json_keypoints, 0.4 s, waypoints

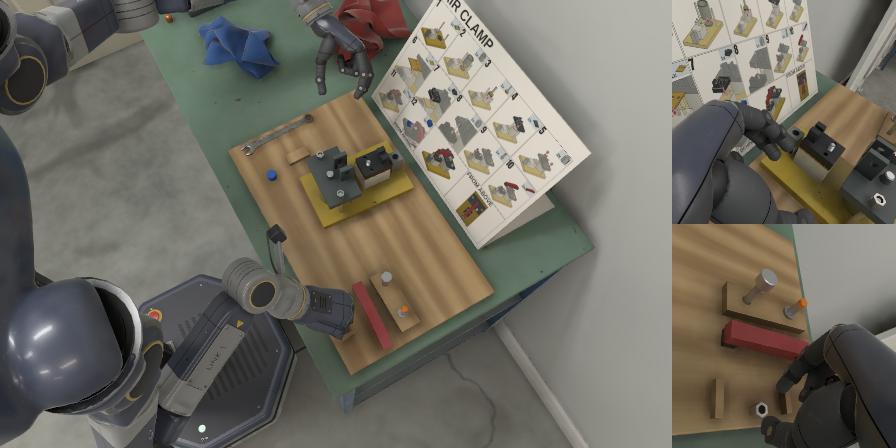R 346 -211 59, -4 -7 -100, 87 -49 0, 12, tips 15 27 124, 15 66 125, 6 43 74, -10 40 66, -21 39 59. L 565 148 159, -46 -62 -64, -80 60 0, 53, tips 15 -13 125, 24 -81 126, 7 -81 126, -10 -40 66, -21 -39 59. Base. Camera 267 -411 1049, 16 33 -93, 88 -48 -2
{"right": {"points": [350.3, -203.0, 178.9, 331.5, -203.0, 59.3, 359.7, -219.0, 59.2], "thumb": [14.8, 27.1, 124.0], "index": [15.2, 65.8, 125.3], "middle": [6.3, 43.3, 74.0], "ring": [-9.5, 40.3, 65.9], "little": [-21.0, 39.2, 59.4]}, "left": {"points": [620.4, 222.7, 235.5, 536.1, 170.1, 159.0, 594.6, 126.7, 159.0], "thumb": [15.2, -12.8, 124.6], "index": [23.8, -80.6, 125.6], "middle": [6.6, -80.7, 125.9], "ring": [-9.7, -40.1, 66.1], "little": [-21.4, -38.8, 59.5]}, "base": [0.0, 0.0, 0.000]}

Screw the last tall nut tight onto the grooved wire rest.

{"right": {"points": [347.4, -205.1, 147.4, 329.8, -204.5, 27.6, 357.8, -220.6, 27.8], "thumb": [14.9, 27.1, 124.0], "index": [15.0, 66.2, 125.3], "middle": [6.2, 43.2, 74.0], "ring": [-9.6, 40.3, 65.4], "little": [-20.8, 39.1, 59.4]}, "left": {"points": [620.4, 222.5, 235.6, 535.8, 170.2, 159.1, 594.7, 126.5, 159.1], "thumb": [15.3, -12.9, 124.7], "index": [23.8, -80.8, 125.6], "middle": [6.6, -80.8, 125.9], "ring": [-9.8, -40.1, 65.8], "little": [-21.2, -38.8, 59.5]}, "base": [0.0, 0.1, 0.000]}
